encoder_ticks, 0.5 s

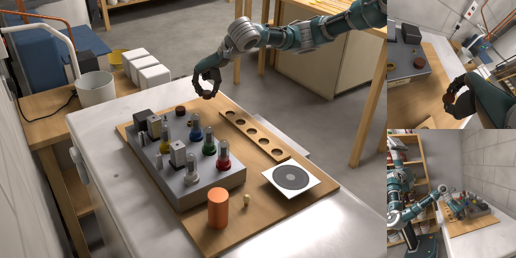R joints 18 53 -11 111 25 -94 61, 515 -384 78, 1 0 -100, 73 -69 0, 21, tips 15 28 124, 24 65 125, 7 65 125, -9 40 59, -21 39 53. Torso joints 712. Base. Camera 854 516 652, -25 -76 -60, -94 34 -4
2255,2648,1918,3313,2329,979,2745,21,15,28,124,24,65,125,7,65,125,-9,40,59,-21,39,53,712,0,0,2048

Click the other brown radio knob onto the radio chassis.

2558,2449,1759,3080,2169,833,2809,6,16,44,120,23,56,123,6,58,123,-10,42,56,-21,41,51,712,0,0,2048
